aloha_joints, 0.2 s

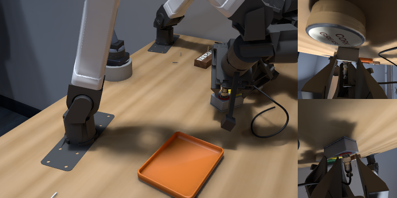R joints 22 15 111 50 42 -82, 329 -84 45, -24 71 -66, -95 -30 3, 36. L joints 34 44 72 69 37 -100, 360 -36 32, -49 -62 -61, 76 -65 5, 44. Camera 374 -735 409, -29 80 -52, 94 34 0
[0.598, 0.760, 1.263, 1.210, 0.654, -1.750, 0.59, 0.387, 0.263, 1.934, 0.880, 0.725, -1.440, 0.47]

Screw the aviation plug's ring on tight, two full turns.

[0.597, 0.760, 1.263, 1.210, 0.654, -1.750, 0.46, 0.384, 0.401, 1.756, 1.155, 0.725, -1.740, 0.47]
